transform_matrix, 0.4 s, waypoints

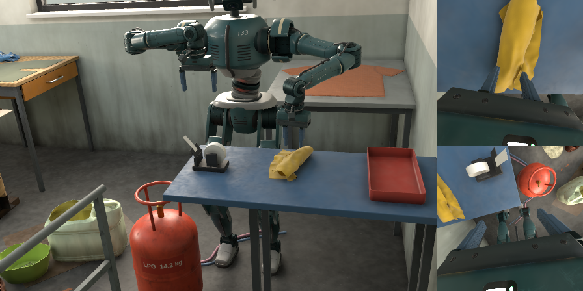R 415 -31 267, 0 0 -100, 0 -100 0, 110. L 458 332 88, -1 -2 -100, -14 -99 2, 44. Base. Camera 1978 623 769, -86 -33 -40, -33 94 -7
right matrix: 1.000 0.000 0.001 0.415 0.000 -1.000 0.000 -0.031 0.001 0.000 -1.000 0.267; gripper: 0.110
left matrix: 0.991 -0.135 -0.006 0.458 -0.135 -0.991 -0.020 0.332 -0.004 0.020 -1.000 0.088; gripper: 0.044
base: 0.000 0.000 0.000

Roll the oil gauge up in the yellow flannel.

left matrix: 0.981 -0.186 0.050 0.472 -0.192 -0.955 0.225 0.320 0.006 -0.231 -0.973 0.064; gripper: 0.076
